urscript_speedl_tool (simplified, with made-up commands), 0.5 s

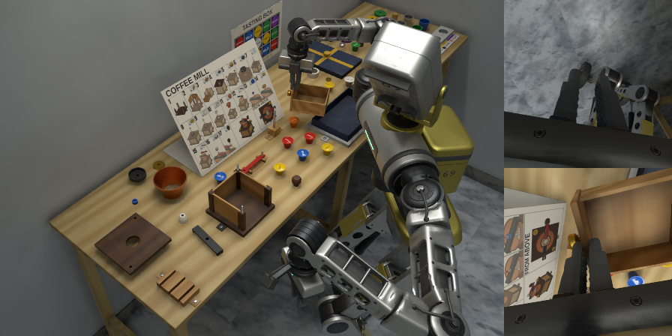R 145 980 1399, 0 100 1, 96 1 -26, 5. L 102 958 577, 0 100 0, -35 0 94, 18. Base. Camera 1140, 0 70 71, 100 0 0

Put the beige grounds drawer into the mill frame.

right: speedl(in_tool([-0.212, 0.005, -0.033, -0.01, 0.00, -1.37]), a=5)
right: rq_move(254)
left: speedl(in_tool([0.000, 0.000, 0.000, 0.00, 0.00, 0.00]), a=5)
left: rq_move(214)
set_base([0.000, 0.000, 0.000])
